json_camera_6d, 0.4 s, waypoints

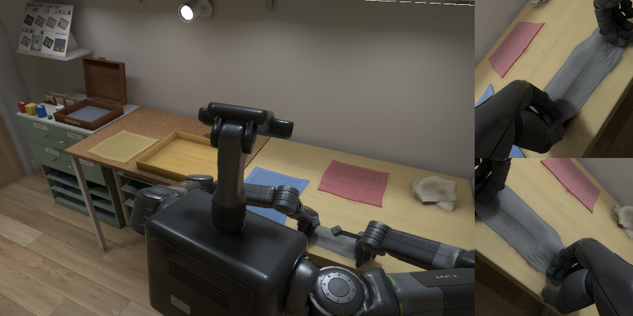R 385 323 1039, -1 86 51, 35 -48 81, 19, tips 15 30 124, 21 63 125, 4 63 125, -13 64 122, -27 66 109. L 234 265 1126, -1 86 51, -77 32 -55, 9, tips 15 -35 123, 21 -60 125, 4 -59 123, -13 -57 122, -28 -59 109. Base. Camera 1602, -1 -84 -54
{"right": {"position": [0.385, 0.323, 1.039], "rotation": [-0.935, -0.188, 0.299, 0.353, -0.476, 0.806], "gripper": 0.019, "thumb": [0.015, 0.030, 0.124], "index": [0.021, 0.063, 0.125], "middle": [0.004, 0.063, 0.125], "ring": [-0.013, 0.064, 0.122], "little": [-0.027, 0.066, 0.109]}, "left": {"position": [0.234, 0.265, 1.126], "rotation": [0.632, 0.405, -0.661, -0.775, 0.318, -0.547], "gripper": 0.009, "thumb": [0.015, -0.035, 0.123], "index": [0.021, -0.060, 0.125], "middle": [0.004, -0.059, 0.123], "ring": [-0.013, -0.057, 0.122], "little": [-0.028, -0.059, 0.109]}, "base": [0.000, 0.000, 0.000]}

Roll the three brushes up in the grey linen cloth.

{"right": {"position": [0.377, 0.331, 1.030], "rotation": [-0.935, -0.204, 0.290, 0.351, -0.414, 0.840], "gripper": 0.019, "thumb": [0.015, 0.030, 0.124], "index": [0.021, 0.063, 0.125], "middle": [0.004, 0.064, 0.125], "ring": [-0.013, 0.063, 0.122], "little": [-0.028, 0.066, 0.110]}, "left": {"position": [0.226, 0.276, 1.118], "rotation": [0.633, 0.387, -0.670, -0.772, 0.255, -0.582], "gripper": 0.012, "thumb": [0.015, -0.032, 0.124], "index": [0.021, -0.062, 0.125], "middle": [0.004, -0.062, 0.125], "ring": [-0.013, -0.060, 0.122], "little": [-0.028, -0.062, 0.109]}, "base": [0.000, 0.000, 0.000]}
